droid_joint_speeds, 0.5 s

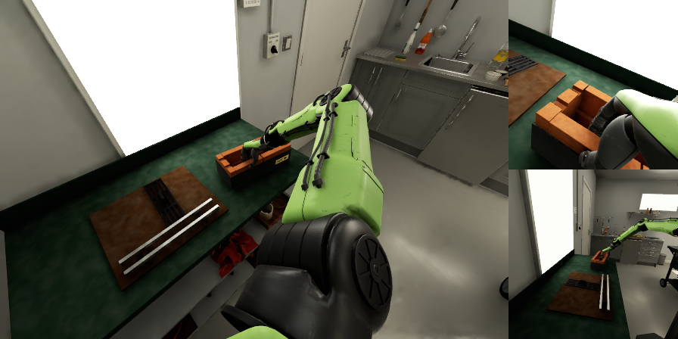R joints -49 96 71 19 118, 422 -600 111, 10 22 -97, 95 -30 4, 22, tips 17 28 124, 21 66 127, 4 64 126, -13 61 123. Torso joints 775. Base. Head -60 45. Camera 91 -72 693, 35 -62 -70, -87 -49 0

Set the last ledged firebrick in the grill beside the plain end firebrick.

[0.00, 0.00, 0.00, 0.00, 0.00, 0.61, -0.001, -0.015, 0.000, 0.000, 0.018, -0.002, 0.000, 0.020, 0.001, 0.000, 0.024, -0.001, 0.000, 0.000, 0.000, 0.000, 0.00, 0.00]
